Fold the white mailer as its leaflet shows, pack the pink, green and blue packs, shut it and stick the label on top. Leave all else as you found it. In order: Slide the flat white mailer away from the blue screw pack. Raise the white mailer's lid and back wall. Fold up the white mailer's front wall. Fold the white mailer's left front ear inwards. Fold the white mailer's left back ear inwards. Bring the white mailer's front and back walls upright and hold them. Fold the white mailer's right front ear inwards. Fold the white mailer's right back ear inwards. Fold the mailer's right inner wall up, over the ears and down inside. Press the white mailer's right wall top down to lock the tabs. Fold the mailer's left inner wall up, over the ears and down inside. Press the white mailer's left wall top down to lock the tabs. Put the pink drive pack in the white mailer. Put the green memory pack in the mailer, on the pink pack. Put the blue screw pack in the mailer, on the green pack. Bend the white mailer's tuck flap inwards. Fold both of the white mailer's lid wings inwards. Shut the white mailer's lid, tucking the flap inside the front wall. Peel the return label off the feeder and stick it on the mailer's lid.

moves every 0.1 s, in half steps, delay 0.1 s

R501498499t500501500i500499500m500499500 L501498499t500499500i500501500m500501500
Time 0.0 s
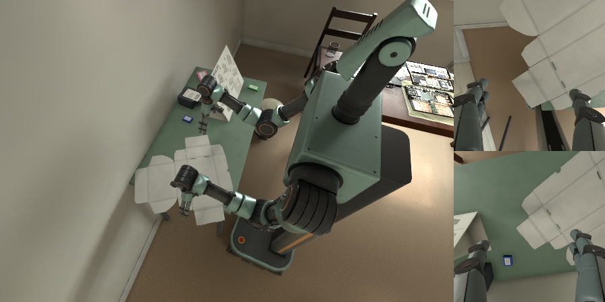C557 R483719439500600500462500407127t500425646i512574647m488574647e553686411 L469736338500600500538500593126t500575645i512426647m488426647e541695310

R479498502493514504500t500509500i500491500m500491500 L493488479499518510500t500491500i500509500m500509500
R443496506483536511500t500512500i500488500m500488500 L478470445493548524500t500488500i500512500m500512500
R418494512476550516500t500511500i500489500m500489500 L467460425490568535500t500489500i500511500m500511500
R414494511473554519500t500508499i500490499m500490499 L461458431490574538500t500492500i500511500m500511500
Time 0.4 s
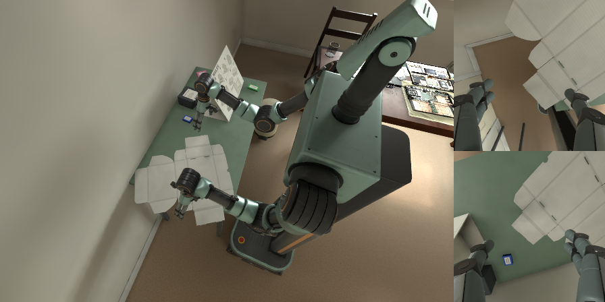C557 R474719440495600492447491416112t500435646i512563647m488563647e550684415 L465732330488599498558508581112t500565646i512436647m488436647e543696306

R415494509473554519500t500506500i500489500m500489500 L456458459489574540500t500493500i500511500m500511500
R414494511473554519500t500506500i500489500m500489500 L448456493489576540500t500494500i500511500m500511500
R412494512473554519500t500506500i500488500m500488500 L441456523489576540500t500494500i500511500m500511500
R412496512473556519500t500507500i500489500m500489500 L435456540489576540500t500494500i500511500m500511500
